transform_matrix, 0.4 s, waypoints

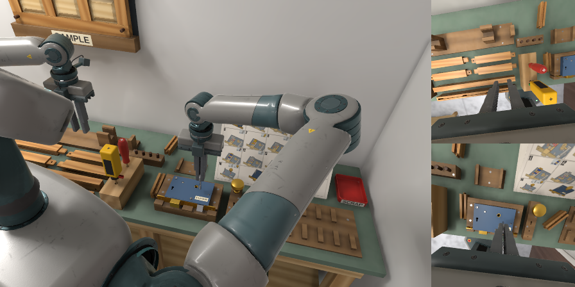R 522 -12 134, 0 -1 -100, 28 -96 1, 4. L 426 386 231, -1 0 -100, 28 -96 0, 24. Base. Camera -41 -332 805, 69 34 -64, 47 -88 5
right matrix: 0.960 0.281 -0.002 0.522 0.281 -0.960 -0.010 -0.012 -0.004 0.009 -1.000 0.134; gripper: 0.004
left matrix: 0.960 0.280 -0.008 0.426 0.280 -0.960 -0.003 0.386 -0.009 0.000 -1.000 0.231; gripper: 0.024
base: 0.000 0.000 0.000

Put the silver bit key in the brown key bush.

right matrix: 0.960 0.280 0.000 0.493 0.280 -0.960 -0.003 0.073 -0.001 0.002 -1.000 0.131; gripper: 0.000
left matrix: 0.960 0.280 -0.008 0.426 0.280 -0.960 -0.003 0.386 -0.008 0.001 -1.000 0.231
